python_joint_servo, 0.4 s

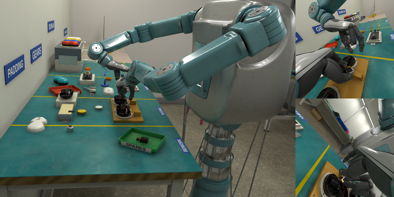R joints 76 44 -92 68 120 -110 -150, 379 -294 81, -25 26 -93, -95 12 28, 8, tips 15 39 123, 20 80 125, 7 45 63. L joints 60 -2 -88 82 37 -42 57, 379 -222 53, -22 -36 -91, -74 67 -8, 12, tips 15 -27 124, 15 -65 126, 7 -44 66. Torso joints 323. Base. Camera 528 940 431, -20 -93 -31, -98 18 9
right.servo_j([1.324, 0.764, -1.597, 1.181, 2.096, -1.919, -2.614])
right.gripper.move(0.008)
right.move_thumb(0.015, 0.039, 0.123)
right.move_index(0.020, 0.080, 0.125)
right.move_middle(0.007, 0.045, 0.063)
left.servo_j([1.047, -0.035, -1.541, 1.427, 0.638, -0.739, 0.997])
left.gripper.move(0.012)
left.move_thumb(0.015, -0.027, 0.124)
left.move_index(0.015, -0.065, 0.126)
left.move_middle(0.007, -0.044, 0.066)
torso.move(0.323)
base.move(0.000, 0.000, 0.000)

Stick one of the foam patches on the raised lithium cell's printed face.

right.servo_j([1.321, 0.734, -1.600, 1.073, 2.073, -1.984, -2.752])
left.servo_j([1.213, -0.148, -1.637, 1.295, 0.901, -0.764, 0.515])
left.gripper.move(0.000)
left.move_thumb(0.015, -0.032, 0.123)
left.move_index(0.016, -0.059, 0.124)
left.move_middle(0.007, -0.044, 0.065)
